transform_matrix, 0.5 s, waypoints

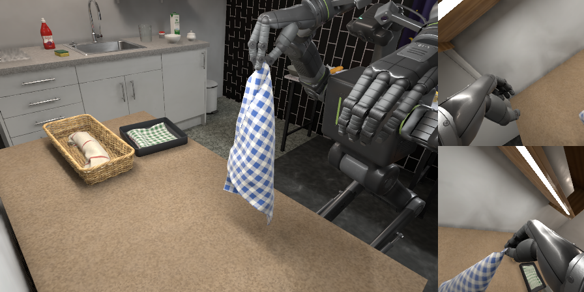R 579 73 463, 38 -7 -92, 86 -35 37, 0, tips 14 40 125, 21 50 125, 4 47 125, -13 47 122, -28 49 110. L 576 322 425, 28 -6 -96, -95 -16 -27, 34, tips 15 -22 125, 21 -71 125, 4 -72 125, -13 -72 122, -28 -74 110. Base. Camera 937 552 603, -42 -76 -50, -88 47 4
right matrix: 0.352 0.858 0.375 0.579 0.933 -0.353 -0.069 0.073 0.073 0.374 -0.924 0.463; gripper: 0.000; thumb: 0.014 0.040 0.125; index: 0.021 0.050 0.125; middle: 0.004 0.047 0.125; ring: -0.013 0.047 0.122; little: -0.028 0.049 0.110
left matrix: 0.131 -0.950 0.282 0.576 -0.986 -0.155 -0.064 0.322 0.105 -0.270 -0.957 0.425; gripper: 0.034; thumb: 0.015 -0.022 0.125; index: 0.021 -0.071 0.125; middle: 0.004 -0.072 0.125; ring: -0.013 -0.072 0.122; little: -0.028 -0.074 0.110
base: 0.000 0.000 0.000

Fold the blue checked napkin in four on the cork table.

right matrix: 0.352 0.858 0.375 0.579 0.933 -0.353 -0.069 0.073 0.073 0.374 -0.925 0.463; thumb: 0.017 0.057 0.119; index: 0.020 0.039 0.122; middle: 0.005 0.043 0.123
left matrix: 0.132 -0.950 0.282 0.576 -0.986 -0.156 -0.063 0.322 0.104 -0.270 -0.957 0.425; gripper: 0.035; index: 0.021 -0.072 0.125; middle: 0.004 -0.071 0.125; ring: -0.012 -0.072 0.121
